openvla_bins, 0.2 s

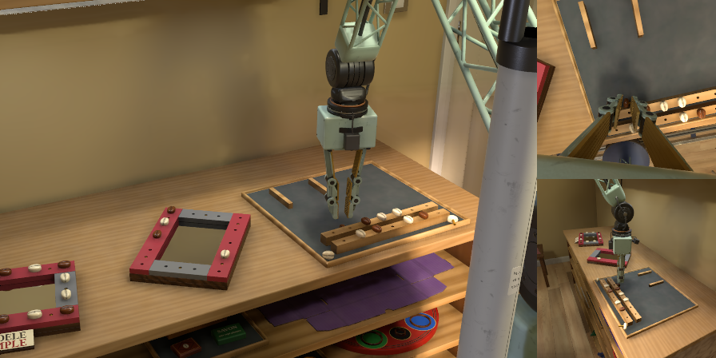R 172 65 1798, -1 90 43, 99 -6 14, 22. Camera 1681, 1 -90 -43

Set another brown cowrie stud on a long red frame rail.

128 133 131 128 126 127 31
